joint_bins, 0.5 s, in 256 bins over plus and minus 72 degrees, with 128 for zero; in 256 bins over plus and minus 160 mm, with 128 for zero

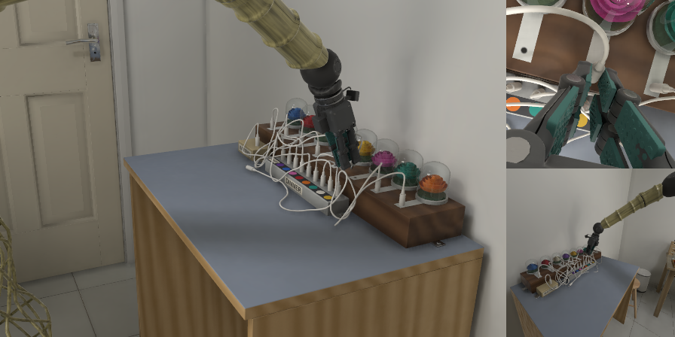R joints 110 23 38 77 -70 -35 32, 972 -180 125, 36 8 -93, 21 -98 0, 11. Torso joints 710. Base. Camera 457 -1413 591, 22 91 -35, 97 -23 1

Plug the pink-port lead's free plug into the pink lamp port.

123 126 130 122 128 128 125 1 128 128 128 128
